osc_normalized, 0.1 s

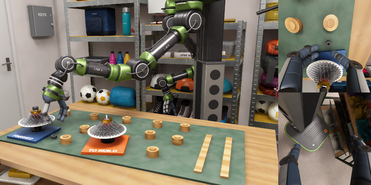R 92 -143 764, -4 56 -82, 63 65 42, 126, tips 0 -75 146, 12 74 147, -12 74 147. L 717 534 993, 3 -8 -100, 64 77 -4, 30, tips 0 24 145, 12 -23 146, -12 -23 147. Base. Camera 427 1541 1352, -6 -97 -24, -100 7 -2

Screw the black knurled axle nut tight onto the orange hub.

[0.000, 0.000, 0.000, 0.000, 0.000, 0.000, -1.00, 0.000, 0.000, 0.000, 0.000, 0.000, 0.000, 0.000, 0.000, 0.000, 0.021, 0.011, -0.096, 0.027, 0.019, -0.065, 0.52, 0.000, 0.000, 0.000, 0.000, 0.000, 0.000, 0.000, 0.000, 0.000, 0.000, 0.000, 0.000]
